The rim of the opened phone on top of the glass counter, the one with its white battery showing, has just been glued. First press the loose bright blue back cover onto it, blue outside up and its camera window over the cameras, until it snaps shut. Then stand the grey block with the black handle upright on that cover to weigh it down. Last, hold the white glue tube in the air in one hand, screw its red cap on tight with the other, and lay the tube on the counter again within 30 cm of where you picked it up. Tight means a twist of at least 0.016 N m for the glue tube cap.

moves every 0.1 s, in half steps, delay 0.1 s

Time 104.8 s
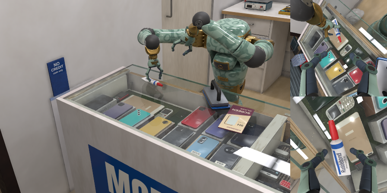C529 R501656581504599490408499460040t500474597i500526597e495626647 L527618562455583533589544510040t500525596i500475597e598617538

R503428501
R504444503
R504464503
R503484501
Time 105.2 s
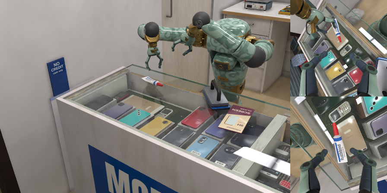C529 R501643581504599490408499460040t500474597i500526597e496621645 L527618562455583533589544510040t500525596i500475597e598617538

hold
hold
hold
hold
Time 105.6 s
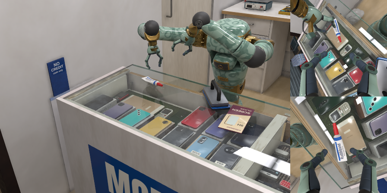C529 R501642581504599490408499460040t500474597i500526597e496620645 L527618562455583533589544510040t500525596i500475597e598617538

hold
hold
hold
hold
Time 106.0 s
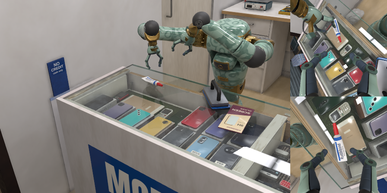C529 R501642581504599490408499460040t500474597i500526597e496620645 L527618562455583533589544510040t500525596i500475597e598617538

done
